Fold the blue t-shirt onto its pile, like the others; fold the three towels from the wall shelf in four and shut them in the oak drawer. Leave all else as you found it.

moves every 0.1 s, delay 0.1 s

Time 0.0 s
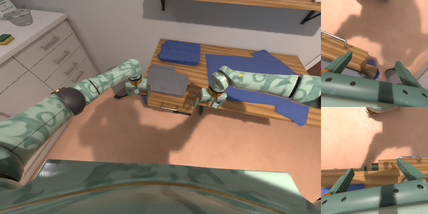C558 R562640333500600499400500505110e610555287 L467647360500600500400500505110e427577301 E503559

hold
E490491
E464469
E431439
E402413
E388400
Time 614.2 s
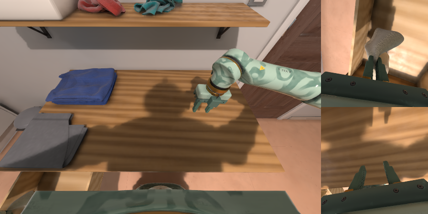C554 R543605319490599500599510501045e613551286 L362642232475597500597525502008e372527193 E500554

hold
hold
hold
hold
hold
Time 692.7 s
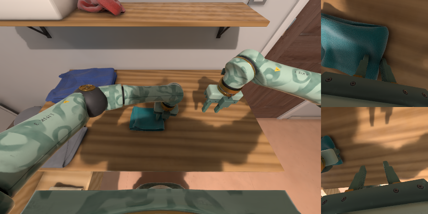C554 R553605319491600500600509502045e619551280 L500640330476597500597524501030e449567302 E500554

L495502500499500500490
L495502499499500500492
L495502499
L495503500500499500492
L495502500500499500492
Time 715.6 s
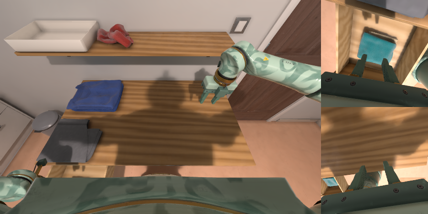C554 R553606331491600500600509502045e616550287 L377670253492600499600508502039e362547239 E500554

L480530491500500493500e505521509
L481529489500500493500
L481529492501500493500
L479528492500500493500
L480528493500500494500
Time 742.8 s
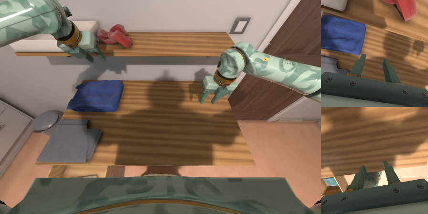C554 R553606331491600500600509502045e616550287 L435569365509586550600490499044e380533284 E500554

L523483533505500499500
L524488536506500499500
L523488536506500499500
L522488536506500499500
L523488536506500499500
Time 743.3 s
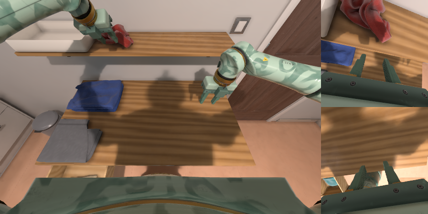C554 R553606331491600500600509502045e616550287 L448560383511582557599488497044e394530296 E500554

L523488536506500499500
L521489533505499499500e534494517
L513493520504499500500
L504497507
hold
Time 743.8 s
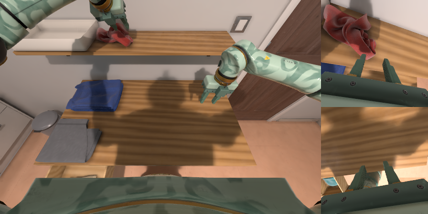C554 R553605330491600500600509502045e616550286 L457553398512577563599487497044e410527305 E500554

hold
hold
hold
L496501498501497493497
L491501496502493486500
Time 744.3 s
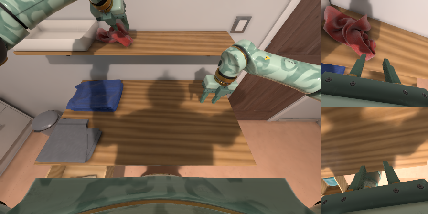C554 R553605330491600500600509502045e616550287 L457554398512576563599486497044e410527305 E500554

L487502495502492484500
L488503496501492484500
L490503496501492485500
L490503496502492485496
L489502496502491484500
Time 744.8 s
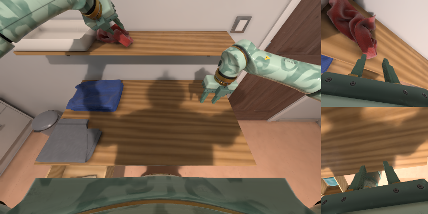C554 R553605330491600500600509502045e616550287 L451555396524569568590458511037e400532300 E500554

L489502496502491484500
L489502496502492485500
L490502497502493485500
L492505499500493484500
L494507502499495485497
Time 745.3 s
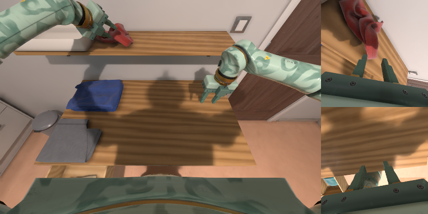C554 R553605330491600500600509502045e616550287 L446557394532558575571433522037e391538294 E500554

L495507505498496485500
L496508505498496485500
L496507504499495485500
L495507504499495485500
L495507504498496485500
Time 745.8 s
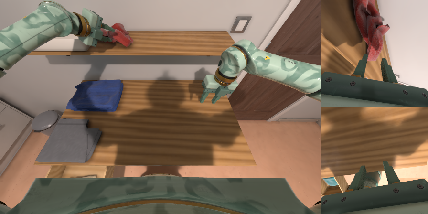C554 R553605330491600500600509502045e616550287 L443561397540550577547417530034e388544291 E500554

L496508505498496486500
L496507505499496486500e498507497
L496506504499496486500
L496504502499497491500
hold
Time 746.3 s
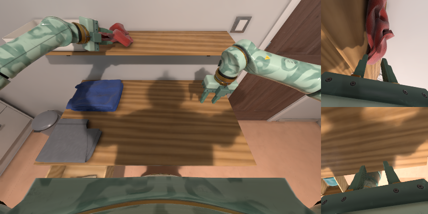C554 R553605330491600500600509502045e616550287 L441565399547541578522409535034e387548290 E500554

hold
hold
hold
L504501505500500500495
L508504510500500500491
L510505512
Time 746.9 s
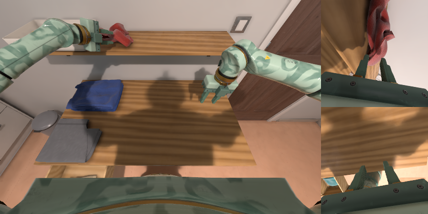C554 R553604330491600500600509502045e616550287 L442565401547540578520409535025e388549291 E500554

L509504511
L507502510
L506500509
L506499509
L505499509
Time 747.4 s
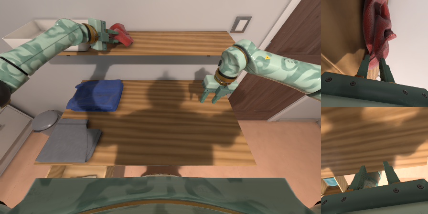C554 R553605330491600500600509502045e616550287 L446567407547541578520409535025e395550296 E500554

L504499505
hold
L500499499
L499499499500500500490
L500499500500500500490
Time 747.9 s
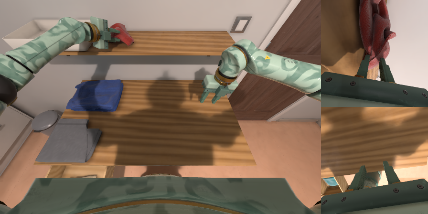C554 R553605330491600500600509502045e616550287 L447567409547541578520409535021e398550298 E500554

L500500500500500500492
L500500499500500500492
hold
L500499499500500500495
hold
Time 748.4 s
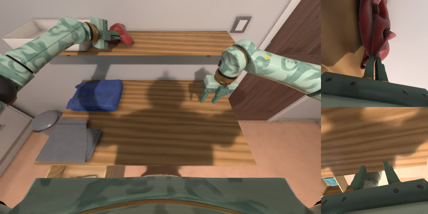C554 R553605330491600500600509502045e616550287 L447567409547541578520409535005e398550298 E500554

hold
hold
hold
hold
L503489496498500502500
L507479493496500503500
